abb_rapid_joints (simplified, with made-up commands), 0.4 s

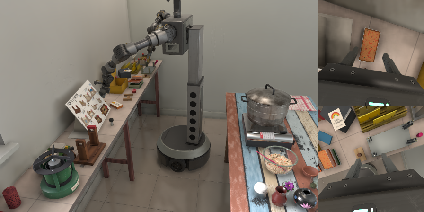R joints 96 46 -122 131 -62 -34 -11, 447 -299 1003, 34 0 -94, 0 -100 0, 60. L joints 77 51 -122 77 -30 -13 -54, 584 482 862, 38 6 -92, 16 -99 0, 72. Torso joints 875. Base. Camera -538 2156 1794, 30 -83 -46, -95 -32 -4
T_ROB_R: MoveAbsJ [96.4,45.9,-122.5,130.8,-61.7,-34.0,-11.1], v10, fine, tool0;
T_ROB_R: g_MoveTo 60.1;
T_ROB_L: MoveAbsJ [77.0,50.7,-121.7,77.4,-29.6,-13.5,-53.6], v10, fine, tool0;
T_ROB_L: g_MoveTo 71.7;
Set_torso [875.0];
Set_base [0.0,0.0,0.0];

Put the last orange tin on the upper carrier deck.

T_ROB_R: MoveAbsJ [96.4,45.9,-122.5,130.7,-61.6,-33.9,-11.2], v10, fine, tool0;
T_ROB_L: MoveAbsJ [73.3,47.5,-123.4,71.8,-25.1,-11.8,-53.6], v80, fine, tool0;
Set_base [0.2,0.0,0.0];
